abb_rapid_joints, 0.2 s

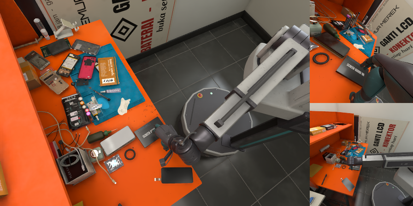R joints -57 82 143 -36 -89 105, 480 453 850, 2 2 -100, 71 -71 0, 76, tips 15 2 122, 24 93 122, 6 93 123, -9 31 78, -18 32 70. Torso joints 638. Camera 527 648 1670, 2 -41 -91, -96 -25 9
MoveAbsJ [-56.7,81.9,143.3,-36.3,-89.3,105.0], vmax, fine, tool0;
g_MoveTo 76.4;
Set_thumb [15.0,1.7,122.0];
Set_index [23.5,92.9,122.0];
Set_middle [5.9,93.2,122.9];
Set_ring [-8.8,31.2,77.9];
Set_little [-18.4,32.1,70.4];
Set_torso [637.8];

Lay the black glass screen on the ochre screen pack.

MoveAbsJ [-61.2,82.0,169.4,-33.5,-96.9,115.4], vmax, fine, tool0;
g_MoveTo 76.6;
Set_thumb [14.8,1.4,121.8];
Set_index [23.5,92.4,121.8];
Set_middle [5.9,93.0,122.9];
Set_ring [-8.9,31.1,77.4];
Set_little [-17.7,32.3,70.8];
